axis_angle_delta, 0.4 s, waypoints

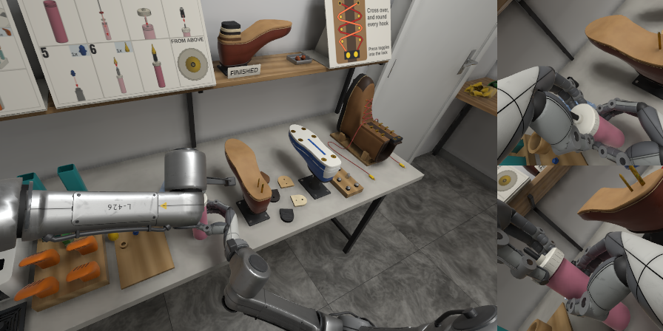R 626 1 109, 76 64 -13, 64 -77 0, 40, tips 13 19 134, 25 74 136, 6 75 135, -10 76 131. L 626 5 174, 0 1 -100, -96 28 1, 46, tips 13 -18 134, 26 -79 135, 7 -82 136, -11 -44 64. Base. Camera 176 118 713, 64 -37 -67, -44 -89 7

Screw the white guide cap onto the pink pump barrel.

right position: 0.0 0.0 0.0; rotation: 0.90 0.35 -0.25 0.1; gripper: 2.5; thumb: -0.3 3.1 -0.8; index: -0.2 -1.5 -0.4; middle: 0.0 -0.8 -0.2; ring: -0.1 -0.4 -0.1
left position: 0.0 0.4 0.0; rotation: -0.01 0.01 -1.00 44.1; gripper: 3.1; thumb: 0.2 -2.9 -0.7; index: -0.1 1.5 -0.3; middle: 0.0 1.6 -0.4; ring: 0.0 -0.1 -0.3
base: 0.0 0.0 0.0
